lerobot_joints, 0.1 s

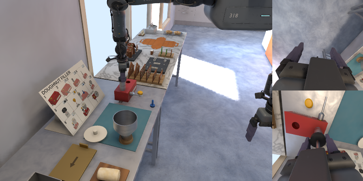R joints -44 88 -82 91 36 -1 -12, -151 -596 164, 0 1 -100, 98 18 1, 53. L joints 19 -7 -36 88 19 -107 18, 464 -5 271, 0 0 -100, 0 -100 0, 94. Torso joints 721. Base. Camera 1027 -455 827, -84 -4 -54, -5 100 0
{"right_j1.pos": -44.2, "right_j2.pos": 88.3, "right_j3.pos": -81.8, "right_j4.pos": 90.9, "right_j5.pos": 36.3, "right_j6.pos": -1.5, "right_j7.pos": -12.1, "right_grip.pos": 57, "left_j1.pos": 18.5, "left_j2.pos": -6.7, "left_j3.pos": -36.3, "left_j4.pos": 87.7, "left_j5.pos": 19.3, "left_j6.pos": -107.5, "left_j7.pos": 18.0, "left_grip.pos": 100, "t1.pos": 721.5, "forward.pos": 0.0, "left.pos": 0.0, "turn_left.pos": 0.0}

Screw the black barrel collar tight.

{"right_j1.pos": -44.6, "right_j2.pos": 88.2, "right_j3.pos": -81.4, "right_j4.pos": 90.6, "right_j5.pos": 35.9, "right_j6.pos": -1.8, "right_j7.pos": 15.6, "right_grip.pos": 52, "left_j1.pos": 18.5, "left_j2.pos": -6.7, "left_j3.pos": -36.4, "left_j4.pos": 87.7, "left_j5.pos": 19.3, "left_j6.pos": -107.5, "left_j7.pos": 18.1, "left_grip.pos": 100, "t1.pos": 721.4, "forward.pos": 0.0, "left.pos": 0.1, "turn_left.pos": 0.0}
